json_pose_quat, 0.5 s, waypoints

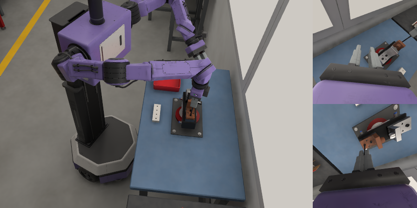R 587 -42 1065, 0 0 -100, -15 99 0, 4. L 537 205 1080, 76 -29 -58, -36 -93 0, 26. Base. Camera 761 -841 1980, -26 59 -76, 87 48 7
{"right": {"position": [0.587, -0.042, 1.065], "rotation": [0.000, 0.077, -0.997, 0.002], "gripper": 0.004}, "left": {"position": [0.537, 0.205, 1.080], "rotation": [0.085, 0.873, -0.162, 0.451], "gripper": 0.026}, "base": [0.000, 0.000, 0.000]}

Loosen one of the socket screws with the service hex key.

{"right": {"position": [0.585, -0.042, 1.064], "rotation": [0.000, 0.684, -0.729, 0.000], "gripper": 0.000}}
